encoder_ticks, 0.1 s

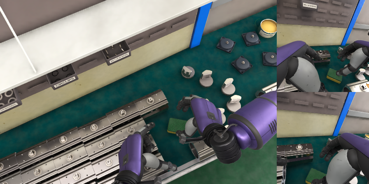R joints 98 34 -90 130 51 -105 138, 689 -137 151, 27 26 -93, 76 -64 4, 90, tips 26 24 218, 41 140 219, 11 140 219, -17 70 116, -37 68 104. L joints 76 46 -68 132 54 -60 99, 628 9 195, -8 -70 -71, -100 9 3, 120, tips 26 18 216, 26 -182 218, 11 -75 135, -17 -71 115, -37 -69 104. Torso joints 394. Camera 420 196 1322, 38 -18 -91, -50 -87 -3
3166,2430,1028,3526,2627,859,3617,90,26,24,218,41,140,219,11,140,219,-17,70,116,-37,68,104,2914,2570,1275,3549,2661,1369,3173,120,26,18,216,26,-182,218,11,-75,135,-17,-71,115,-37,-69,104,394

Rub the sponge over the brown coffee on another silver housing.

3166,2430,1028,3526,2627,859,3617,90,26,23,218,41,139,219,12,140,219,-17,70,116,-37,69,104,2914,2570,1275,3549,2661,1369,3173,119,26,17,217,26,-176,220,10,-76,130,-17,-71,115,-37,-69,104,394
